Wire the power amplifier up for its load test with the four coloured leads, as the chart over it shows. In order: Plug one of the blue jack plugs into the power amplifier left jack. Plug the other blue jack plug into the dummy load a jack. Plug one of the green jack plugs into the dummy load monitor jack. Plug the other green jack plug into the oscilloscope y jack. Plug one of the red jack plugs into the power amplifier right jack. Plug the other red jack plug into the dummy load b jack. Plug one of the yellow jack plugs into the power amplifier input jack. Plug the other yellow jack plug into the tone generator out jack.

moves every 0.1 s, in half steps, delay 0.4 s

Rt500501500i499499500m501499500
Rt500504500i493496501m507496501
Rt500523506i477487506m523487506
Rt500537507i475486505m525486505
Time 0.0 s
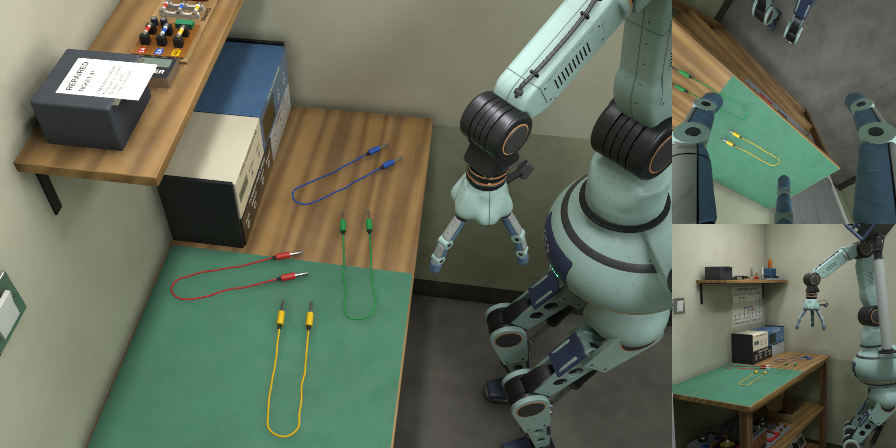C549 R553730435500600501510501400142t500418647i571541647m429541647e614626481

Rt500537505i475486503m525486503
Rt500541497i483490500m517490500
Rt500542488i488493498m512493498
Rt500541482i491495497m509495497
Rt500537474i492496496m508496496
Rt500531470i493496497m507496497
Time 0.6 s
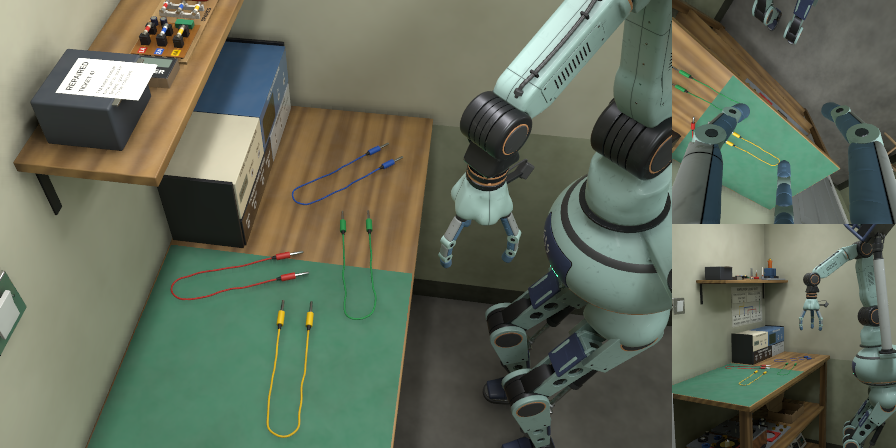C549 R553730435500600501510501400079t500457654i543525652m457525652e614626481

Rt500524473i496497498m504497498
Rt500515481
Rt500506486
hold
Rt500500495 B505499500
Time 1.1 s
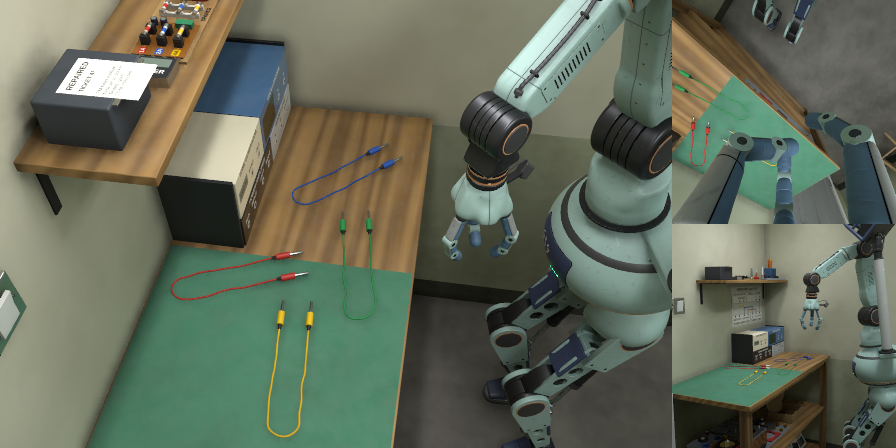C549 R553730435500600501510501400040t500514625i530518648m470518648e614626481

Rt500499497 B516497500
B525494500
B525494501
B515497501
hold
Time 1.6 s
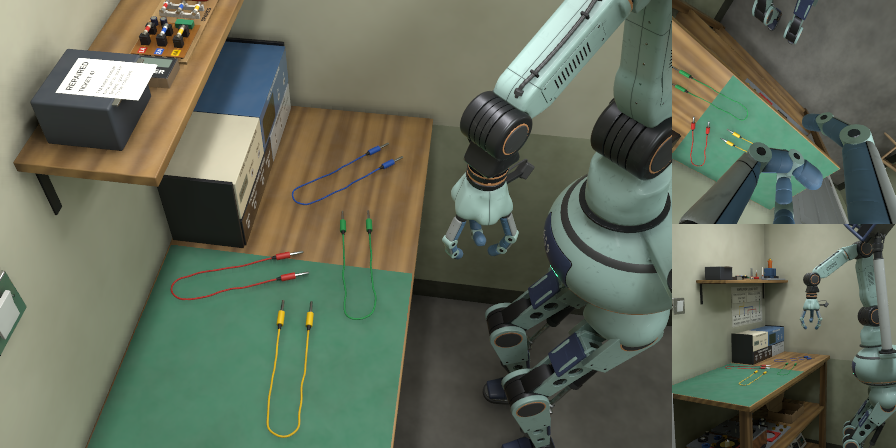C549 R553730435500600501510501400046t500528602i528516647m472516647e614626481

Rt500501500
Rt500501501
hold
Rt500500502
hold
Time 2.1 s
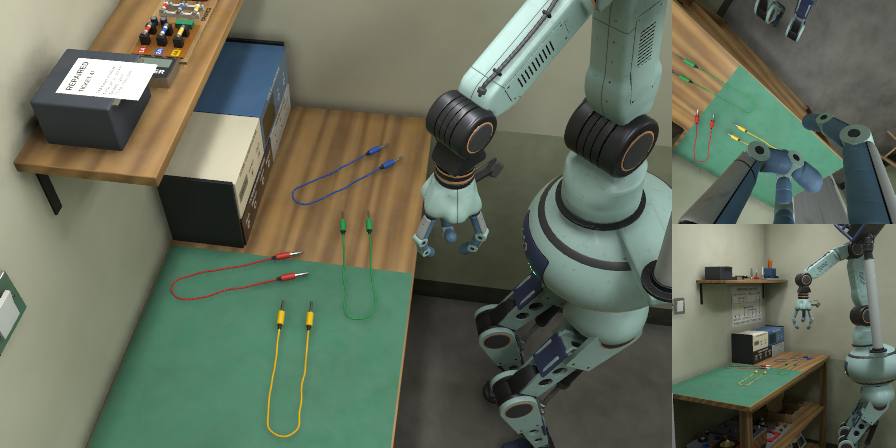C549 R542730436501600501510501401046t500527600i528516647m472516647e604626482

Rt500500501
hold
hold
R497506510500510500500
R496512522501522498500
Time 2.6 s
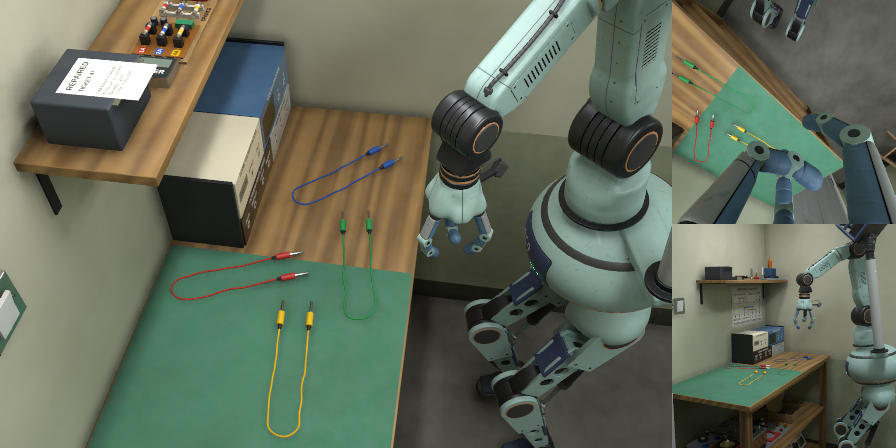C549 R543730436500600501510501401046t500528602i528516647m472516647e604626482

R494518538503538497500
R490524549503552497500
R488526557503558497500
R490526557505556497500
R491526556505556497500
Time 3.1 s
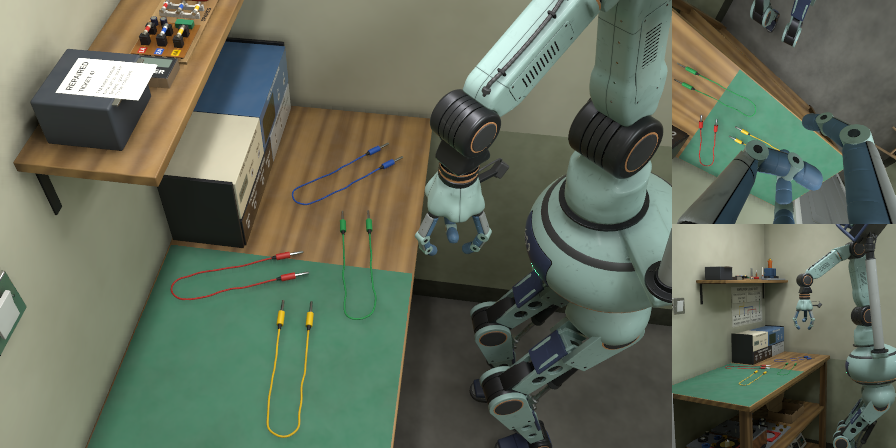C549 R543731439501600501502501400046t500528602i528516647m472516647e604626482

R490528557504558499500
R488528557506558500500
R488528557507556498500
R489528555507556498500
R491526556509556498500
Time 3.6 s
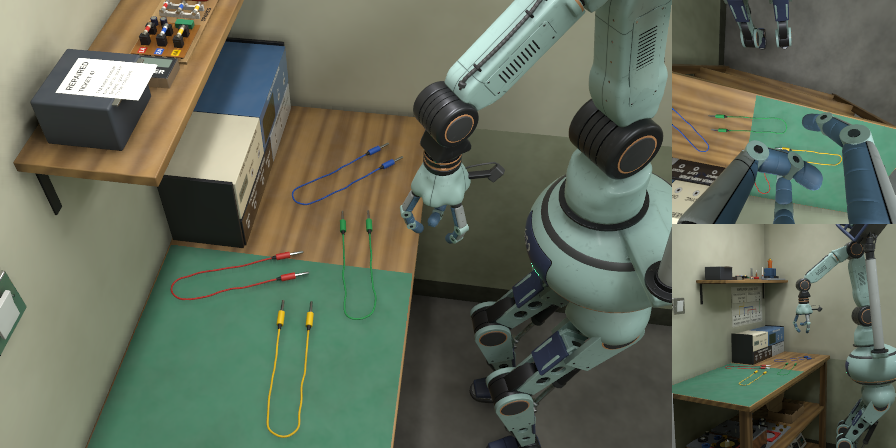C549 R541738453505600503452505412046t500528603i528516647m472516647e603626482

R490526557508558500500
R488528557508556500500
R490528557508556500500
R491526556508556500500
R489526555510558501500
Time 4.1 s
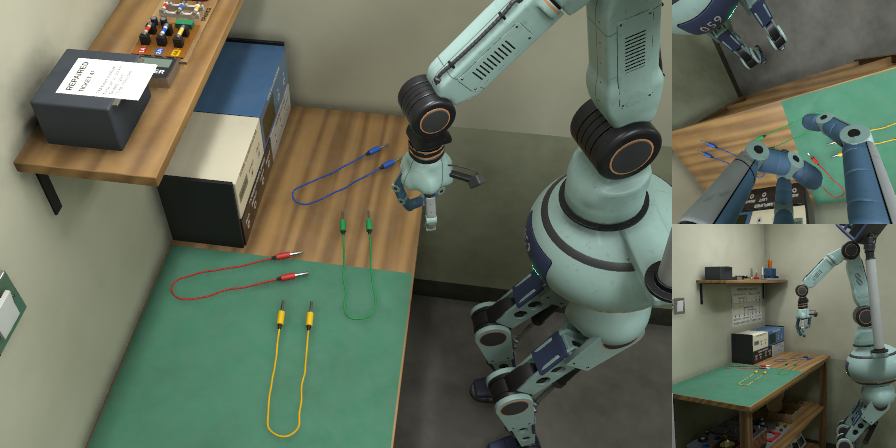C549 R538747470509599505411510455046t500528603i528516647m472516647e596628482

R489528555511556499500
R489528555510556501500
R490528557510556501500
R490526557512556501500
R490526557512556501500
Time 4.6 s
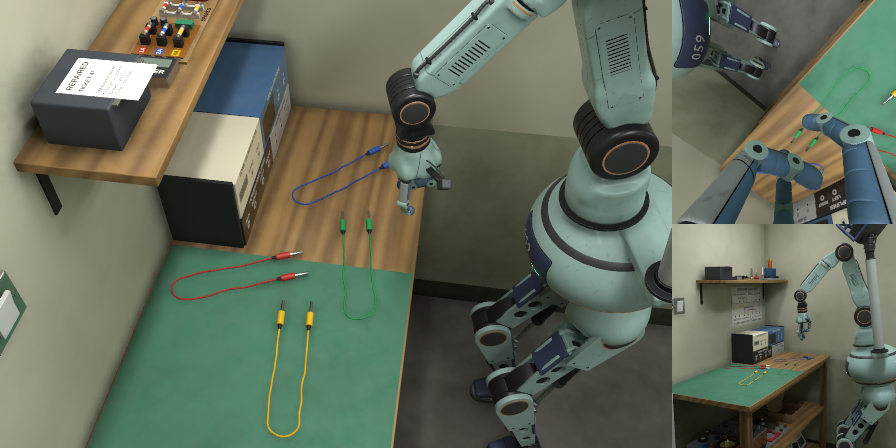C549 R535753484512599507401512503046t500528603i528516647m472516647e589630483

R490528557512558501500
R491528556512556501500
R488528557514556502500
R488526557514556502500
R490526557513556504500
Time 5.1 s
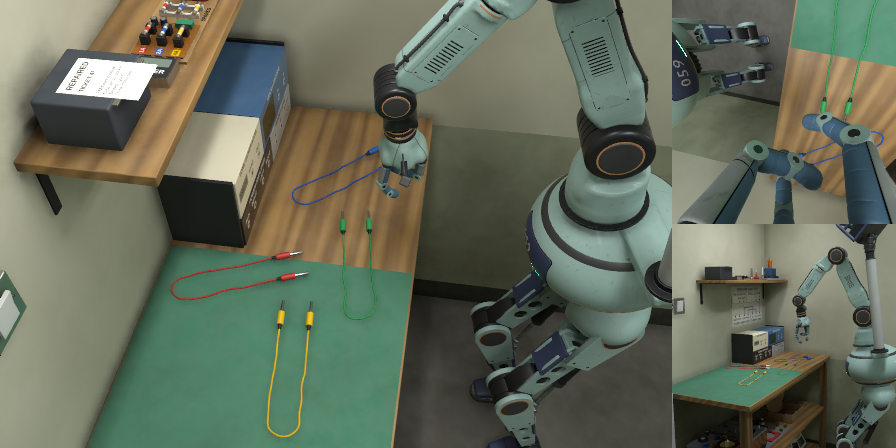C549 R532761500516598509417509555046t500528602i528516647m472516647e580634487

R490528557513556504500
R491528556514556502500
R491528556516556502500
R490526557517556505500
R489526555515554504500
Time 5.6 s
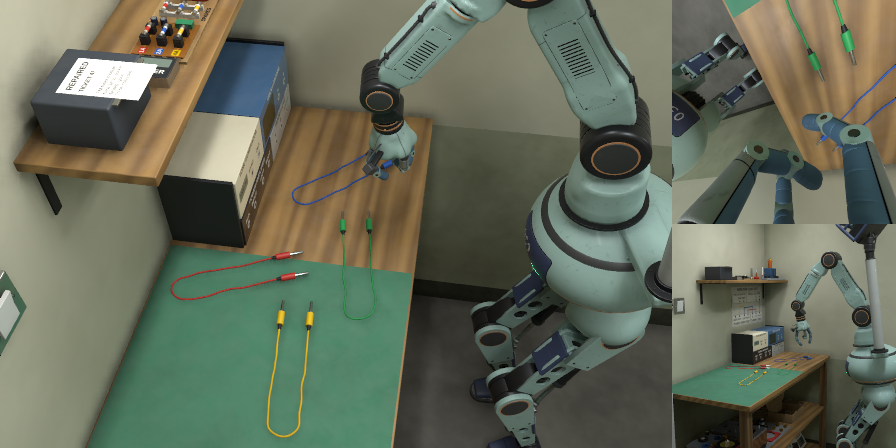C549 R530768516520597511457499590046t500528603i528516647m472516647e570640494

R491528556515554504500
R490528557518554503500
R488526557518556503500
R488526557517556505500
R490528557519554505500
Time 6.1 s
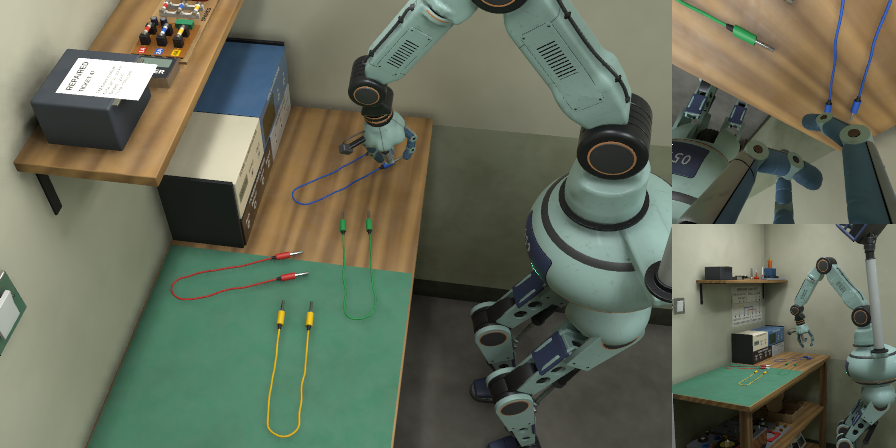C549 R527776531523596513509485598046t500528603i528516647m472516647e562647502

R491528556519554505500
R491526554517552505500
R492524550517548505500
R494518536513534504500
R496510522510522503500
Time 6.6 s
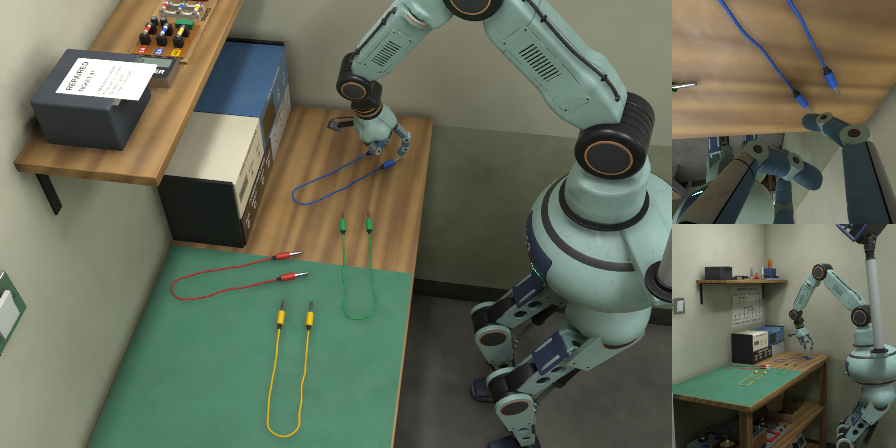C549 R524783547528595515557471577046t500528602i528516647m472516647e555656511

R497504510
R499502504502502501500
hold
hold
R503522488500494500500
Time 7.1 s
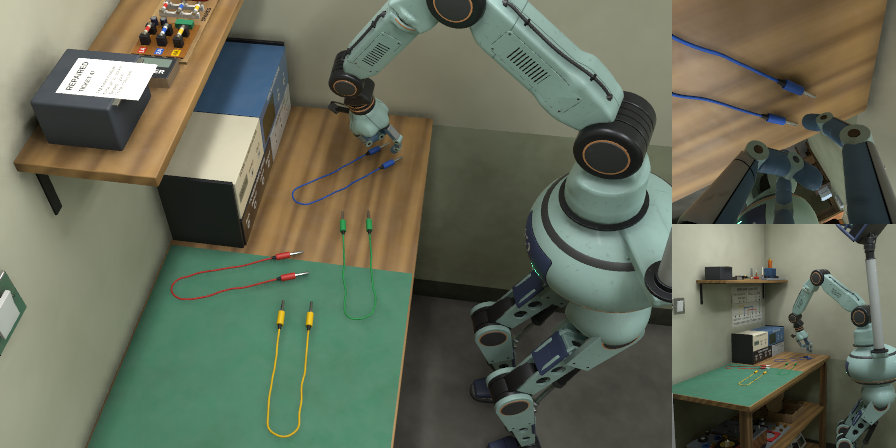C549 R522789558530594517582466547046t500528603i528516647m472516647e551664517

R506544477500490500500
R505554476500490500500
R502552484499494502500
R502540492
R501522498
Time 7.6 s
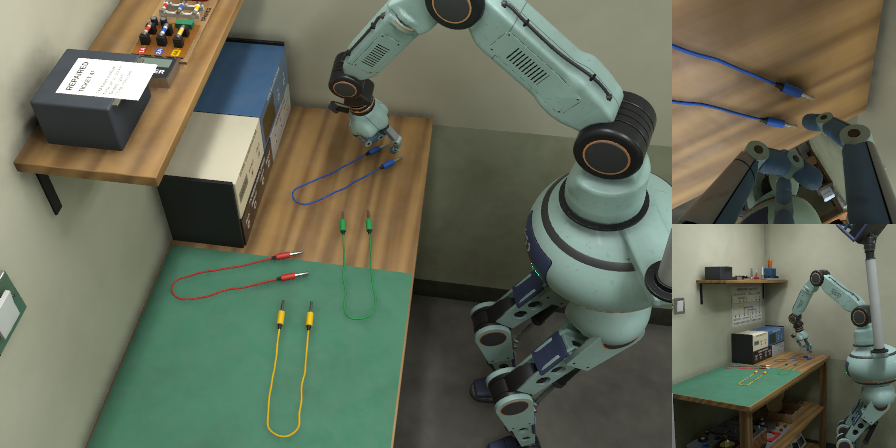C549 R522791558530594517581465547046t500528603i528516647m472516647e550664517

R500510500500498500500
Rm501500500
Ri499500499
hold
Ri498499499m502499500
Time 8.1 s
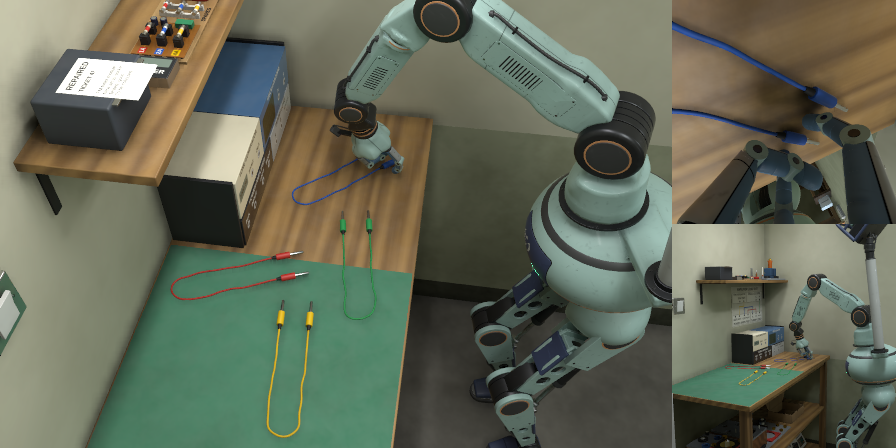C549 R523802554529594518579466551046t500528603i528516647m472516647e546670517

R500498500i500499500
R498496499i501500500m502498500
R498496499m501499500
Rm499500500
R500498500
hold
Ri491495500m509495500
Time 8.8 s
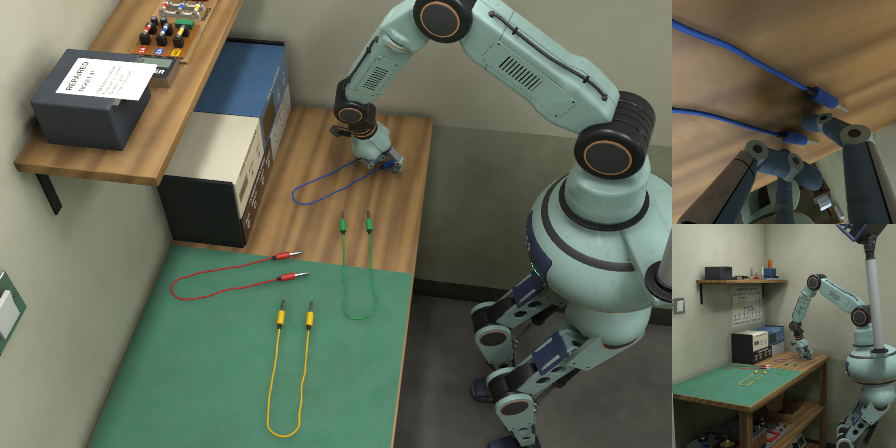C549 R523802554529594519579466551044t500528603i528516646m474515647e546670517

Ri486492500m514492499
Ri483490496m518490495
Ri482490493m518490492
Ri482490491m518490491
Ri482491490m517491491
Ri480493488m519493489
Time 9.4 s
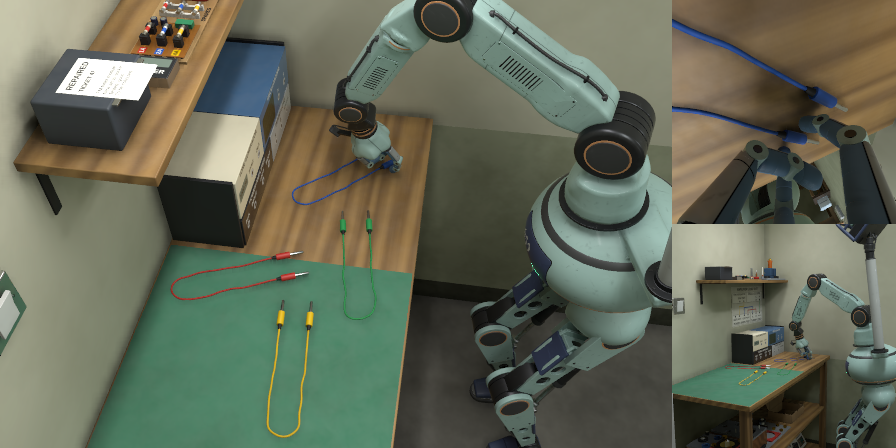C549 R523802554529594519579466551036t500528602i522512647m479512647e546670517

Ri481495489m519495489
hold
Rt500500499m519497489
hold
hold
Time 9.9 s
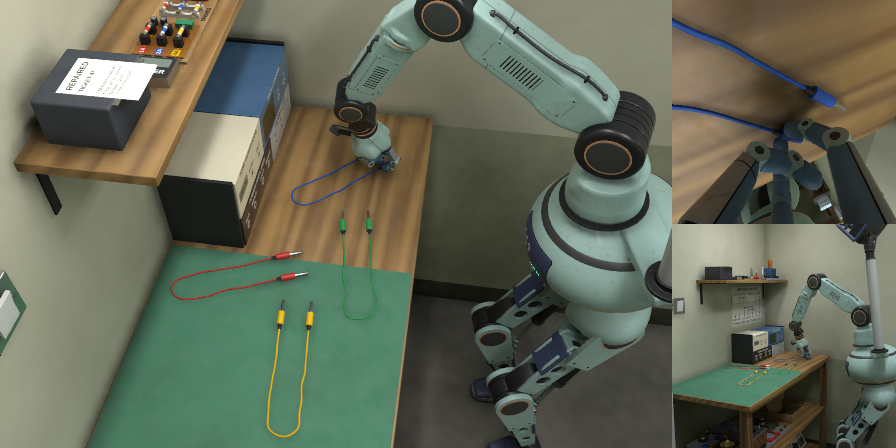C549 R523801554529594519579466551018t500528603i511502643m489501643e546670517

hold
R498488499
R498470499
R497446497498494501500
R491432495494486500500
R479446488489468501500
R467472483486452504500
R462490479484444506500
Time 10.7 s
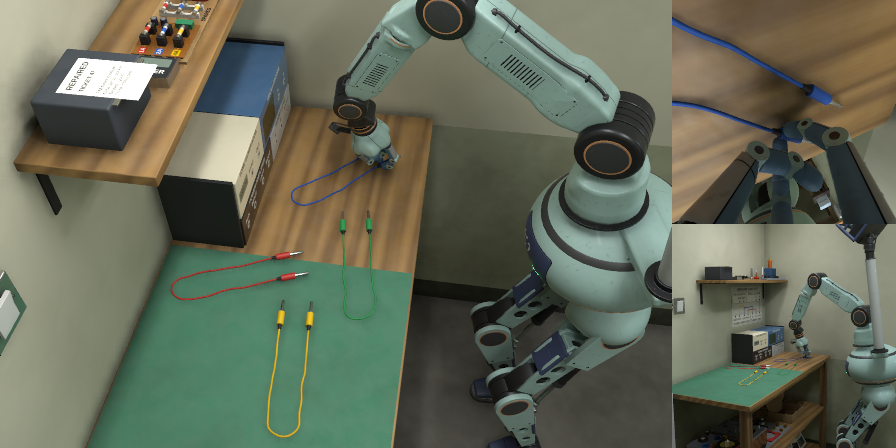C549 R523799554529594519579466551018t500528602i511502643m489501643e547668516

R462498479486442506500
R462500479488442505500
R462500479488442505500
R462500479490442507500
R462500479492442508500
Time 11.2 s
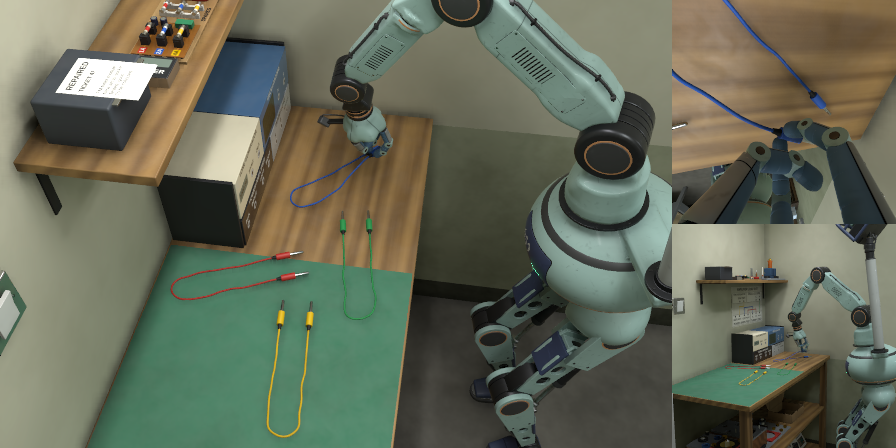C549 R516788550520597517558475578018t500528602i511502643m489501643e552660512

R464500480494442507500
R462500481496440507500
R462500481497440510500
R464500480499442510500
R463498477502442509500
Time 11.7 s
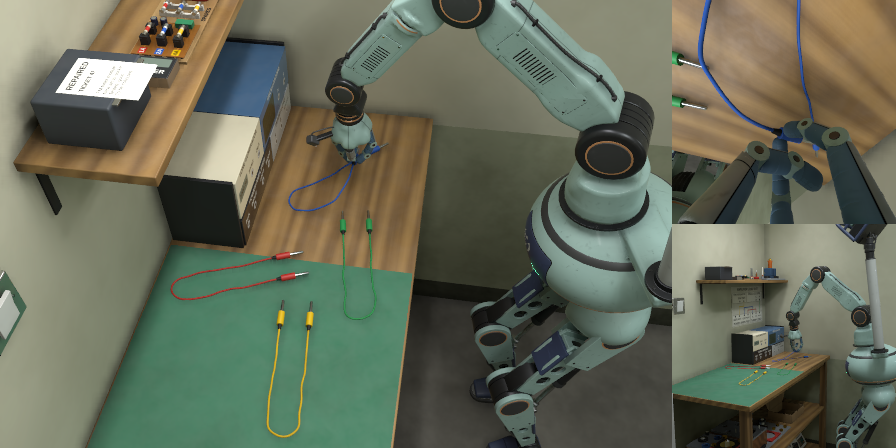C549 R505788544505599514509486599018t500528602i511502643m489501643e552659510

R462498479504442509500
R462500479504440509500
R462502479506440510500
R462500479507442510500
R462500479509442511500
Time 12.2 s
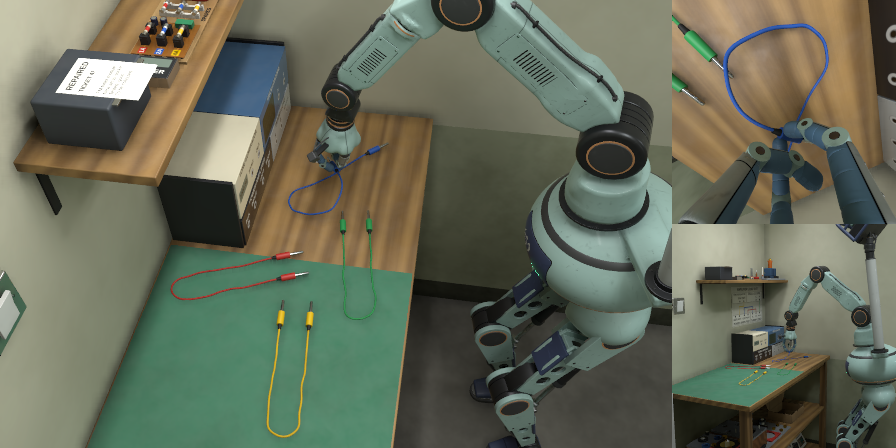C549 R495788538491599511456486589018t500528602i511502643m489501643e551659508

R462502479511442511500
R462506481513444512500
R456518486512452510500
R455530491509464507500
R464532496505480505500
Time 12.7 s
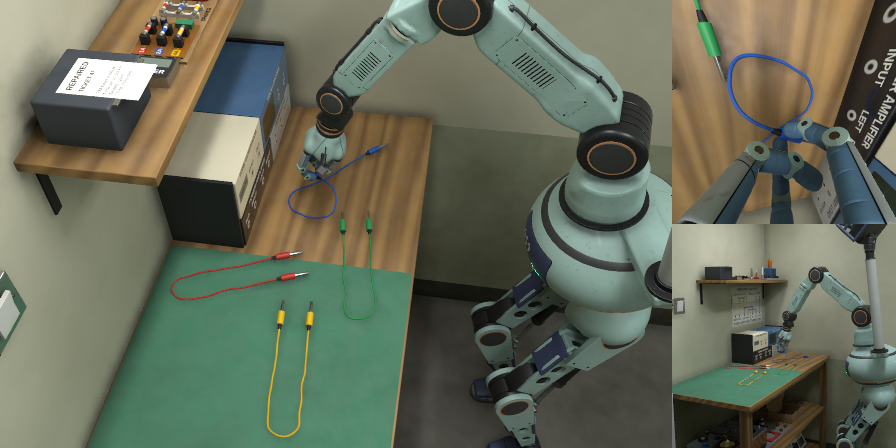C549 R484788533476597508418476552018t500528602i511502643m489501643e550660506

R479524500
R491512502
R498504499500500500500
hold
R500498500
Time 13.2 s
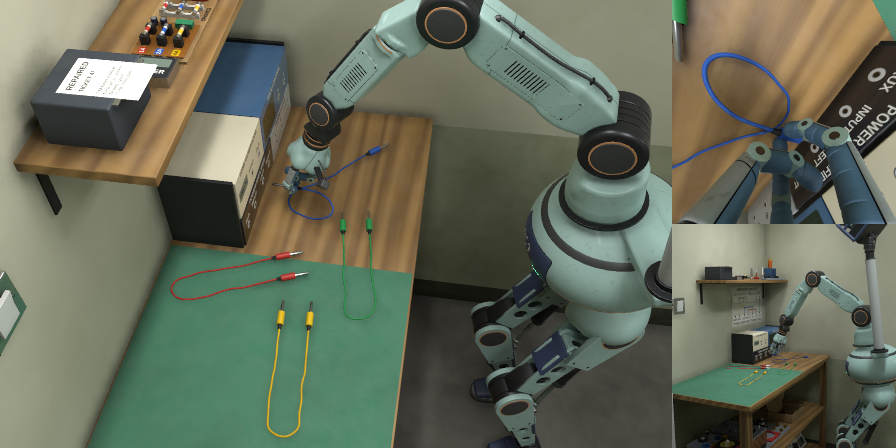C549 R473793529467594505407466515018t500528602i511502643m489501643e545666506

R499498502
R499502510
R497504520
R495504524
R495502524
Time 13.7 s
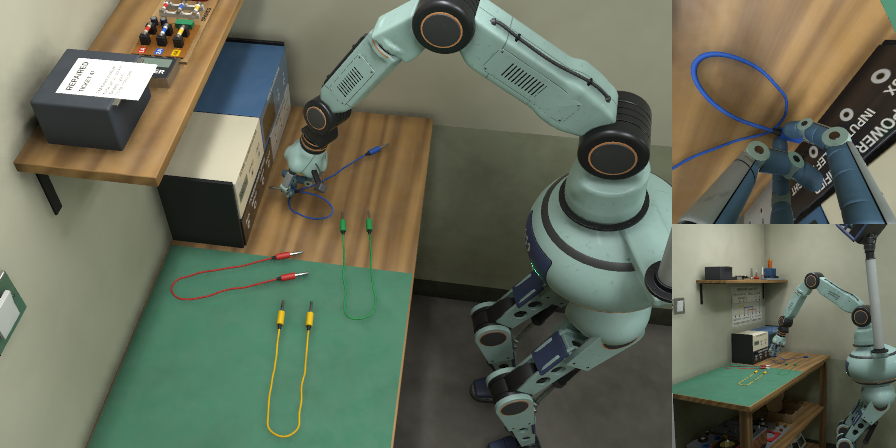C549 R471795529466594505407466515018t500528602i511502643m489501643e544668506

R494502515
R488502507
R487500503
R487498503
R484498504
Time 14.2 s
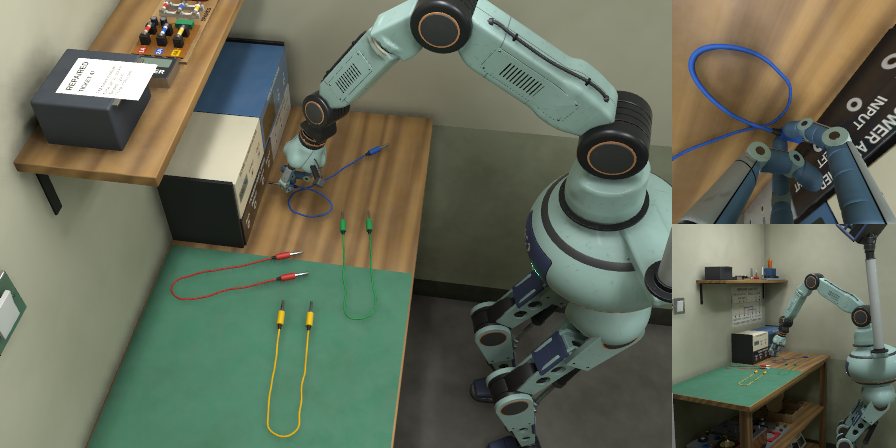C549 R470796534466594505407466515018t500528602i511502643m489501643e543670509

R482498505
R482498505
R487498503
R487498503
R487500503
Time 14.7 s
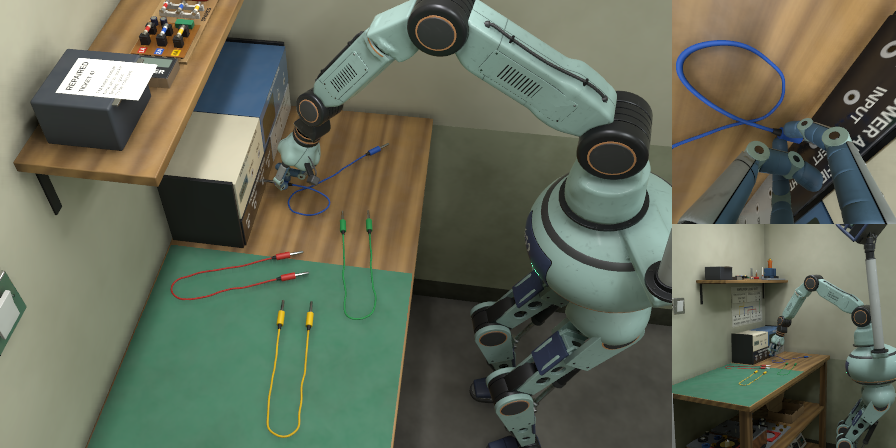C549 R467796535466594505407466515018t500528602i511502643m489501643e542672510

R485500502
R482500503
R481500503
R479498502
R476498504
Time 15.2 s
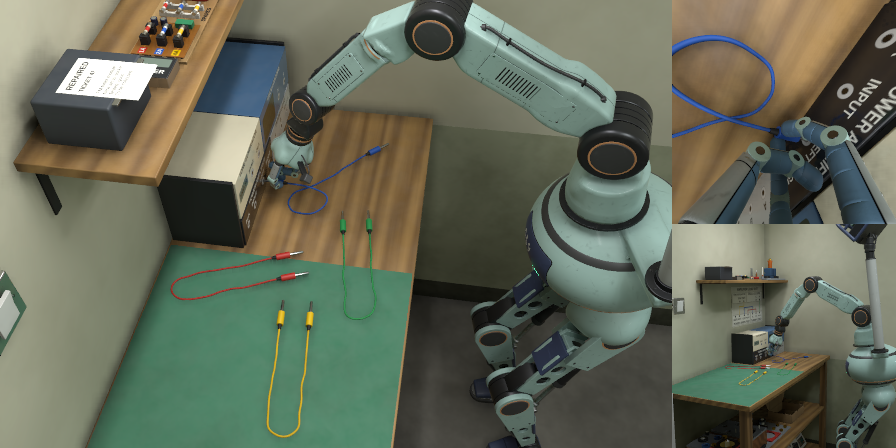C549 R464795536467594505407466515018t500528602i511498642m489497642e541674510

R474498503
hold
R491500502
R502500499t500499496
R511500497t500498496
